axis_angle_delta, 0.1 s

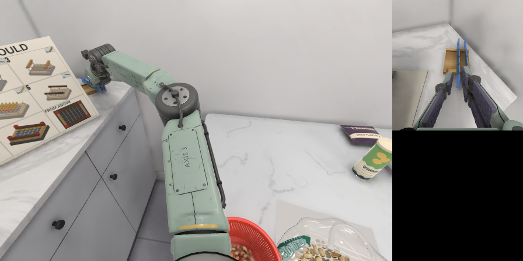R 888 546 64, 44 63 -64, 86 -51 9, 19. Base. Head 9 43. Camera 238 12 449, 73 11 -68, 15 -99 0

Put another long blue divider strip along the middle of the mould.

position: 0.3 0.5 -0.4
base: 0.0 0.0 0.0
